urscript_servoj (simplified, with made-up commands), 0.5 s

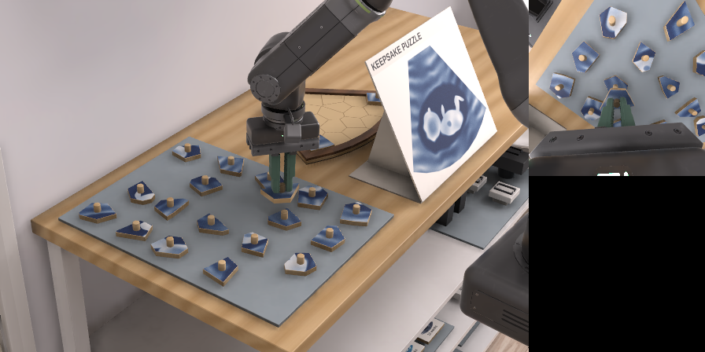R joints -24 44 94 0 42 59, 513 129 75, 0 0 -100, 58 81 0, 11. Torso joints 456. Base. Camera -273 1090 874, 55 -64 -53, -76 -65 1
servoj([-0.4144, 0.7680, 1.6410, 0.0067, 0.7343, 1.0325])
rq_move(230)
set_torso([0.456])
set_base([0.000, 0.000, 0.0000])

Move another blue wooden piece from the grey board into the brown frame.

servoj([-0.1336, 0.8772, 1.3974, -0.0044, 0.8696, 0.5400])
rq_move(255)
set_base([0.000, 0.000, -0.0004])
